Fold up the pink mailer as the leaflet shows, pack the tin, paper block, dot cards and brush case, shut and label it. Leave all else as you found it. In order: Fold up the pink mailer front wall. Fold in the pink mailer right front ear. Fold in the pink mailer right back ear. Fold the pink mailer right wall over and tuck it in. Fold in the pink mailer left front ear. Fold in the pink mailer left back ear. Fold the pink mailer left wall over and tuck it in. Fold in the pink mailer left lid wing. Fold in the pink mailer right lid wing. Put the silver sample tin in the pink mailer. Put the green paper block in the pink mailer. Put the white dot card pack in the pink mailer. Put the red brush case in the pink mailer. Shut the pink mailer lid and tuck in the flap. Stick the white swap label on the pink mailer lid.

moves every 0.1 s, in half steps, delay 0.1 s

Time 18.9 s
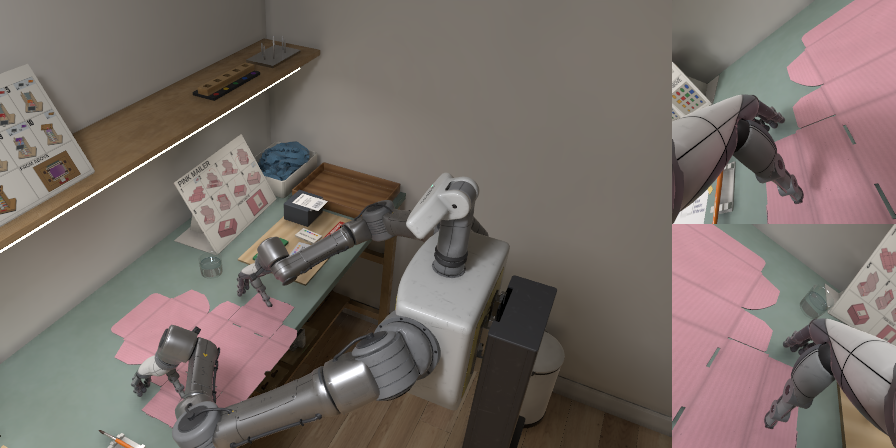C536 R443833611510599491425514564104t509489633i525612635m507613635r489614631e543762622 L393832519514599496595486472104t509510633i525388635m506387635r489387631e444761431

hold
hold
R502500499 L502502499
R501504497 L502506499
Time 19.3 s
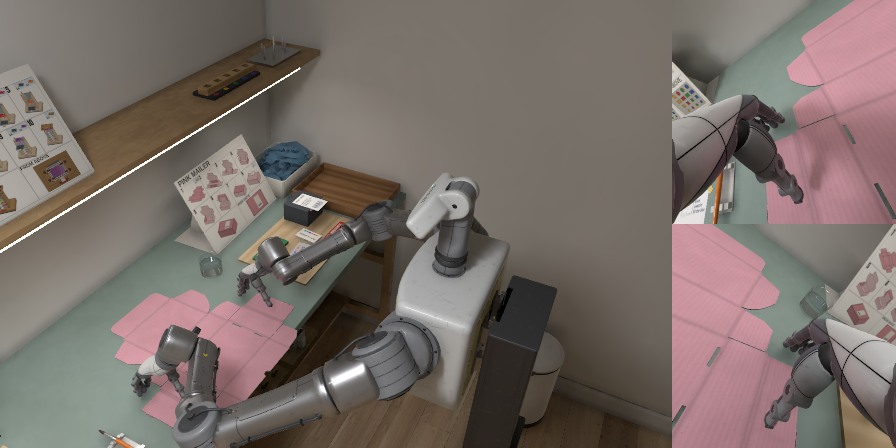C536 R443832611510599491425514564104t509489633i525612635m507613635r489614631e544762622 L393832519514599496595486472104t509510633i525388635m506387635r489387631e444761431

R501508497 L502508499
R502510499 L502508499
R502508499 L504508498
R504508498 L504508498
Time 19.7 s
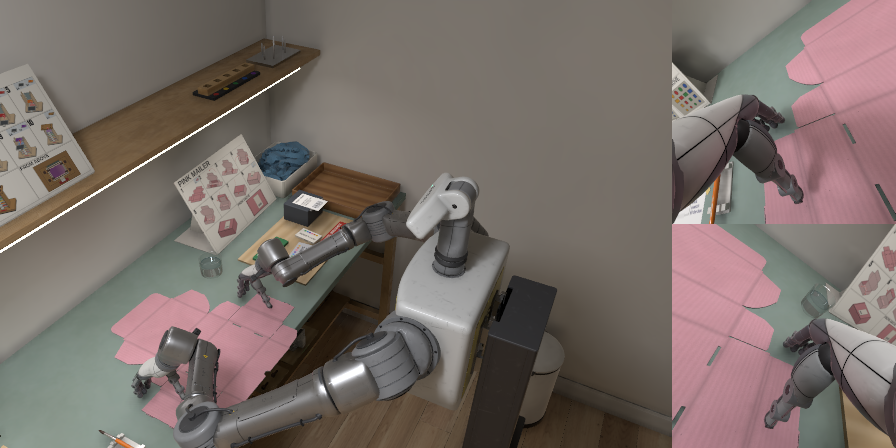C536 R443834611510599491425514564104t509489633i525612635m507613635r489614631e543763621 L393834519514599496595486472104t509510633i525388635m506387635r489387631e444762432

R504508498 L502508499
R502508499 L502510499
R502498499 L502498499
hold
